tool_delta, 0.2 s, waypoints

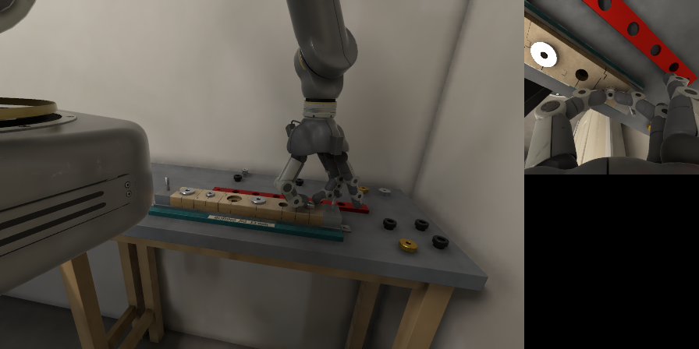R 114 216 449, 4 100 2, 92 -5 39, 12, tips 0 -21 158, 30 95 177, 0 14 160, -30 100 175. Base. Camera 268, 2 33 94, 100 -5 0

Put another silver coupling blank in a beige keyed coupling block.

R501500505499500500488t500503498i500501499m500491496r500500500 B500500500
